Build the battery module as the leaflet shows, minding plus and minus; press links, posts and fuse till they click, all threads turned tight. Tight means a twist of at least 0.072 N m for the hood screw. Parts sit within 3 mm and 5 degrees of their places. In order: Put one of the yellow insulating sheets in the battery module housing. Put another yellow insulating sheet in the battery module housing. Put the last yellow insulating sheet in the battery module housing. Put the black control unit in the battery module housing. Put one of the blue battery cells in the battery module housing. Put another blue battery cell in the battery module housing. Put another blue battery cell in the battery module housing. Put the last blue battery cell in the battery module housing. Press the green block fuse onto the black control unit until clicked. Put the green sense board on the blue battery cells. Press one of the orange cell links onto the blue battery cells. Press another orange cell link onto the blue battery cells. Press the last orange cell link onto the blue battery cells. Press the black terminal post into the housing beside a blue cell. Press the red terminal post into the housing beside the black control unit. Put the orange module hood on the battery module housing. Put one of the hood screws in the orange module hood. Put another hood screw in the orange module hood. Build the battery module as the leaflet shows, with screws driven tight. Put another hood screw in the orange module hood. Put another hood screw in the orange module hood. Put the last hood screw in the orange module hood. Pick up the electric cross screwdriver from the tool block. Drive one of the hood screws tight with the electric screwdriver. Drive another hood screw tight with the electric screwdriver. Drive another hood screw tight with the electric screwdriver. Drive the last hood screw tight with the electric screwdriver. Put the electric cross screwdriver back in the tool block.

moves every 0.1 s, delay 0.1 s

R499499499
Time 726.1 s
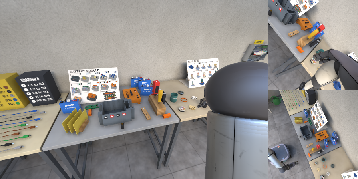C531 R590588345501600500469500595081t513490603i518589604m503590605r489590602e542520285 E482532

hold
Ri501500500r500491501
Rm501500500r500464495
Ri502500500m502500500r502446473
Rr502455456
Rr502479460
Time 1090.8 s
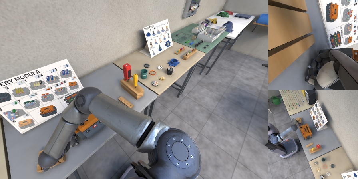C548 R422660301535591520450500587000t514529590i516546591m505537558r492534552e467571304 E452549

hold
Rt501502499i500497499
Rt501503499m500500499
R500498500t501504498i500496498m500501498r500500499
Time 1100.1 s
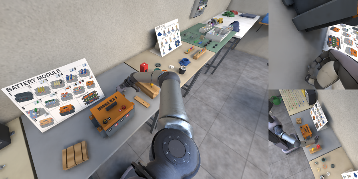C548 R476660387480591536412500452000t514529591i516545591m505537556r492535550e540579334 E452549

Rt500498500i500502500
Rt500497500i500503500
Rt500495500i499504500
Rt500493500i499508500m500500501r500500501
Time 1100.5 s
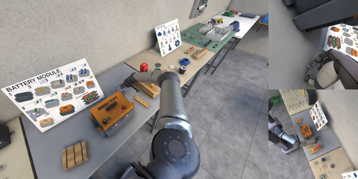C548 R476660387481591536412500452003t514527591i516548591m505537556r492535550e540579334 E452549

Rt500496500i499507500m500499503r500499503
Rm500499504r500499504
Rm500499504
Ri500501500m500500503r500500502
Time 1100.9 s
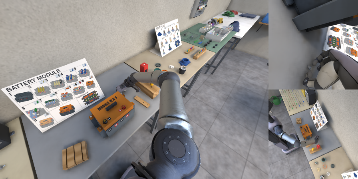C548 R476660387480591536412500452011t514522591i515555591m505536560r492534553e540579334 E452549

hold
Rr500500501
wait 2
R501489496
R503480493
R503472492
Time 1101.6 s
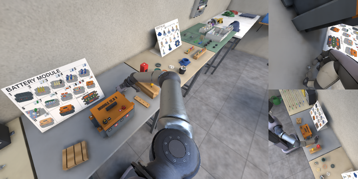C548 R476659386480591536412500453011t514523591i515556591m505536562r492534555e541579334 E452549

R503472493
R501480496
hold
R500497499
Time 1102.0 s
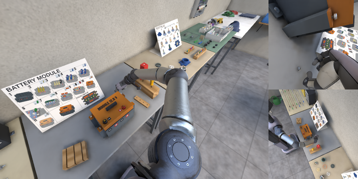C548 R477651385480591536412500453011t514523591i515556591m505536562r492534555e546574333 E452549

hold
hold
R500483499500501500500
R500466499499503501500
R500446499496511503500
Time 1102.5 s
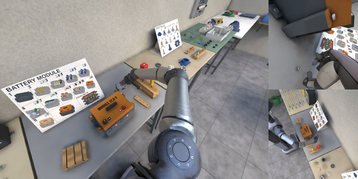C548 R477650385481591536412500453011t514523591i515556591m505536562r492534555e547573332 E452549

R500439498493520506500
R500450499490531509500
R500469499488538510500
R500488499487541511500e523508489
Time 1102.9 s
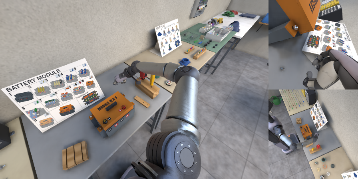C548 R477634385482592534406494466011t514523591i515556591m505536562r492534555e555569329 E452549

R499499499487540510500
R499505499488538509500
R499506499490535508500
R499506499491534508500t500501500
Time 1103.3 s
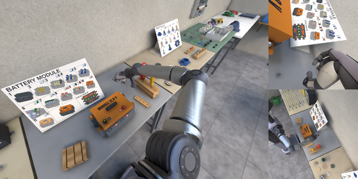C548 R478630385486595528404481518011t514523591i515556591m505536562r492534555e561570326 E452549

R499506499491534507500
R500507500491535507500
R500507501491537506500
R500507501491541506500
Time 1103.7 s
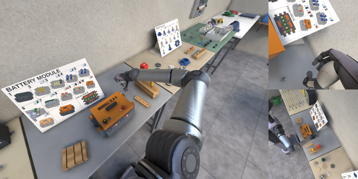C548 R478632385488597523417478551010t514523591i515556591m505536562r492534555e562571326 E452549

R499508502491544506500e480494511
R499508501491547506500
R499509501491548505500
R499509500491549504500
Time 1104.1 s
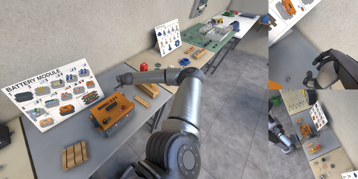C548 R478635385492598517458481589010t514523591i515556591m505536562r492534555e556569329 E452549

R500510500491549503500
R500510500491549502500
R500510500492548501500i500499500
R500509500492548500500
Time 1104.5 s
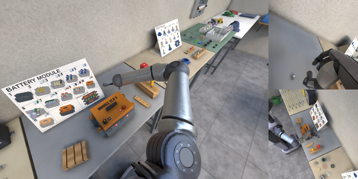C548 R478639385495599510513491599010t514523591i515556591m505536562r492534555e542565333 E452549

R500511499493548499500
R499521499494546499500e449515503
R499532499495541498500e452524500
R500539499496529499500
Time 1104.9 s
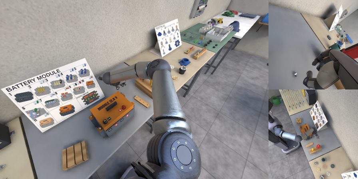C548 R479643386498600503564498577010t514524591i515555591m505536562r492534555e525565336 E452549

R500537499498517499500i500501500
R501525499
hold
R500502499
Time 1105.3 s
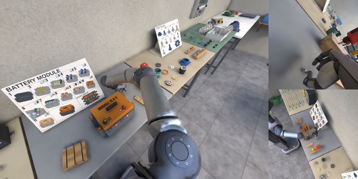C548 R479656385500600500582500557010t514524591i515555591m505536562r492534555e514574335 E452549

hold
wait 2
R499501499500499500500
R499503499
R498506499500498501500
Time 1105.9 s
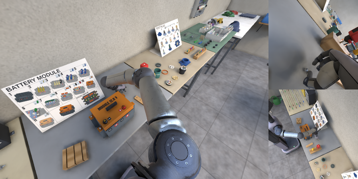C548 R479657385500600500582500557010t514524591i515556591m505536562r492534555e513574335 E452549

R499506500
R499506500
R500505499500500500500
R500505499
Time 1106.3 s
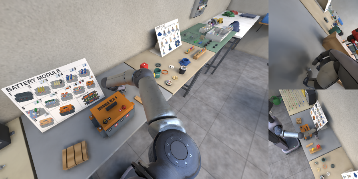C548 R478659386500600500581500559010t514524591i515556591m505536562r492534555e513576335 E452549

R500504499
R500503499
R500502499
hold
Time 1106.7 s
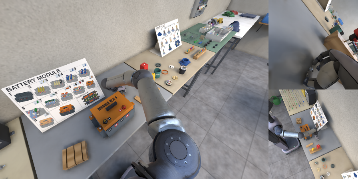C548 R478661386500600500581500559010t514524591i515556591m505536562r492534555e512577335 E452549

R500502498i500500501
R500499499
hold
Ri499500501
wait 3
R500500498
Rt500504500i500496501
Rt500505500i500495500
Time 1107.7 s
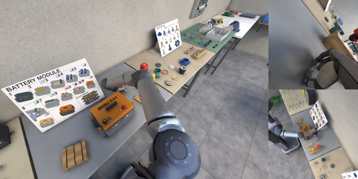C548 R478661386500600500581500559010t514523591i514555592m505536562r492534555e512577335 E452549

R500500498
Ri500495500
Ri500495500
Rt500501500
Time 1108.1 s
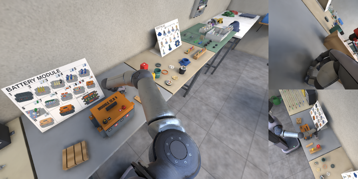C548 R478661386500600500581500559003t514528591i515551591m505536562r492534555e512577335 E452549

Rt500503500i500495500
Rt500500499i500499500
Rt501503498i501497498m500500498r500500498
Rm500500497
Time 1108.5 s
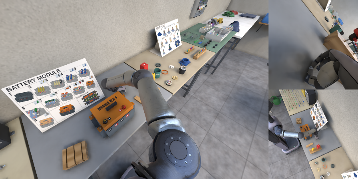C548 R478661386500600500581500559000t514529591i515547592m505536562r492534555e512577335 E452549

Rt501505498i501496498r500500497
Rm500500497
Rm500500497r500500498
Rt500503499i500497499r500500498
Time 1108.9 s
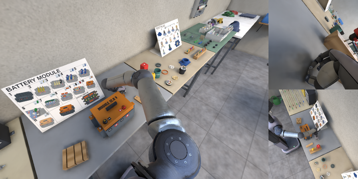C548 R478661385500600500581500559000t515529590i516546591m505537559r492534552e512577335 E452549

Rt500502500i500498500m500500498r500500498
Rr500501498
Rr500501499
R500496499m500500501
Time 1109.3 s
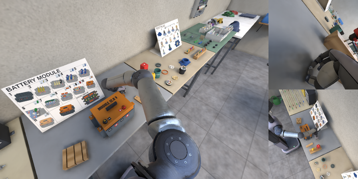C548 R478661385500600500581500559000t514529590i516546592m505537556r492534550e512577335 E452549

R500490499
R500485499
R500481499t500502499i500498499r500500501
R500484499t500502499i500498499
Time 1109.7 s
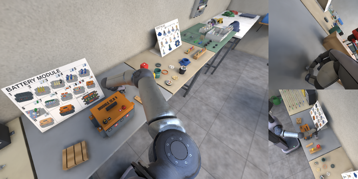C548 R478659385500600500581500559000t515531590i516544591m505537557r492535550e513575335 E452549

R500489499i500498499
Rt500502499i500498499
Rt500502499i500498499m500500499r500500499
Rt500503499i500497499
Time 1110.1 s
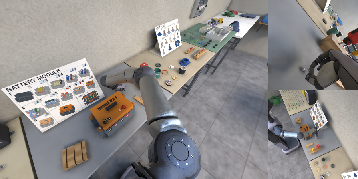C548 R478655386500600500581500559000t515532589i516543591m505537557r492535551e514573335 E452549

Rt500502499i500498499
Rt500499500i499503500m500500501r500500501
Rt500494501i499509501m500501503r500499504
Rt500491502i498512501m500500504r500499505
Rt500492501m500500502r500499504
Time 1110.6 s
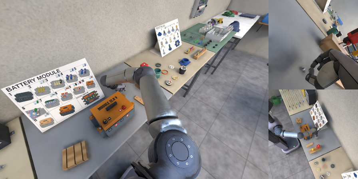C548 R478654386500600500581500559000t514530590i515548591m506537558r492534552e514573335 E452549

Rm500500502
Rm500500503r500500501
hold
R500500499501501501500
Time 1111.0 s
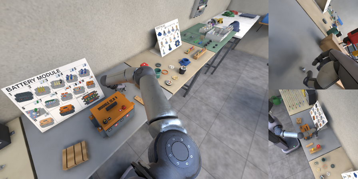C548 R478655386500600500581500559009t514524590i514555592m506537560r492534555e514573335 E452549

R499503500504505502500
R499506500507509504500
R498509501509512505500
R498511501509512505500
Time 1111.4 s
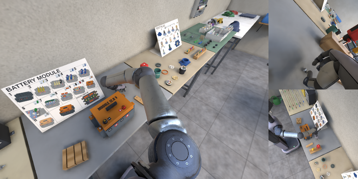C548 R478656386498600503584500555010t514524590i514555592m506537562r492534555e513573335 E452549

R499511501507509504500
R500510500
R500506499
hold
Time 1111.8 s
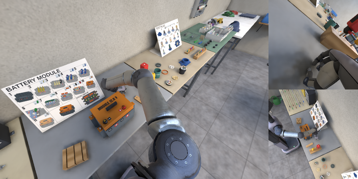C548 R477660387494599512589500545010t514524590i514555592m506537562r492534555e512576335 E452549

hold
hold
R499499498
R498499498
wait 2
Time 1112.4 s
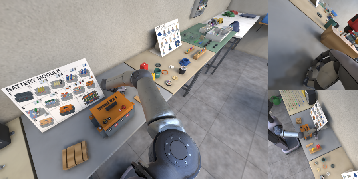C548 R477660387494599513589500545010t514524590i514555592m506537562r492534555e511576334 E452549

hold
R500499499t500505500i501495500
hold
Ri501495500
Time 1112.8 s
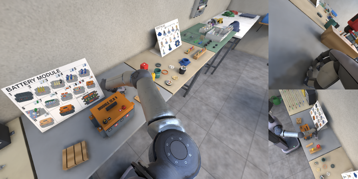C548 R477660387494599513589500545007t514526590i515553592m506537562r492534555e511576334 E452549

Ri500495500
Ri500495500
Rt500497500i500495500
Rt500496500
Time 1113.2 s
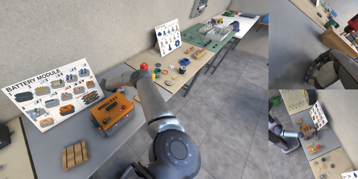C548 R477660387494599513589500545001t514529590i515547592m506537562r492534555e511576334 E452549

Rt500501499i500499499
Rt501506498i501497497m500500497r500500498
Ri501497498
Rt500504499r500500497
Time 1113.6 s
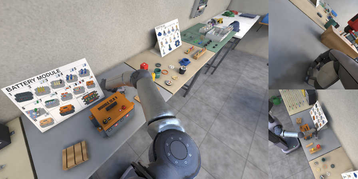C548 R477660387494599513589500545000t515528590i516545591m506537561r492534554e511576334 E452549

Rm500500497
Rt500504499r500500498
Ri500496499m500500497r500500498
Rm500500497r500500498
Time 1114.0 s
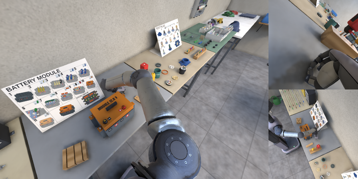C548 R477660387494599513589500545000t515528590i516545591m506537558r492534552e511576334 E452549

hold
Ri501496498r500501498
hold
hold
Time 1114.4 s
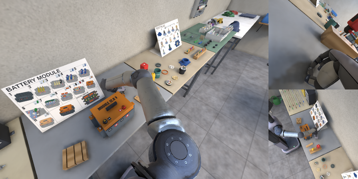C548 R477660387494599513589500545000t514528590i516545592m506537555r492535549e511576334 E452549

R500499499
hold
R500498499
hold
R500497499
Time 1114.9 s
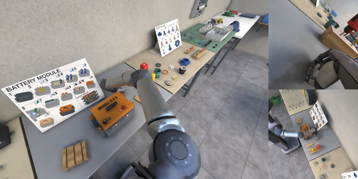C548 R477660387494599512589500545000t514528591i516545592m506537555r492535549e511576334 E452549

R500496499
R500495499
R500495499
R499494499
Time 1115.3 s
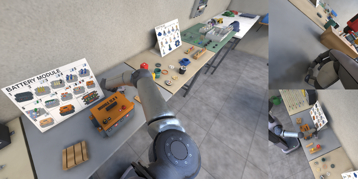C548 R477659387494599512589500545000t514528591i516545592m506537555r492535549e511576334 E452549

R499494499
R500495499
hold
hold
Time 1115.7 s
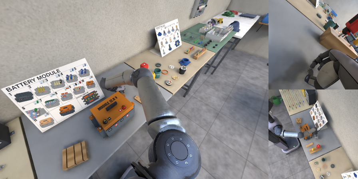C548 R477658387494599513589500545000t514528591i516545592m506537555r492535549e512575335 E452549

hold
R500488499
R500476499
R500462498e513481502
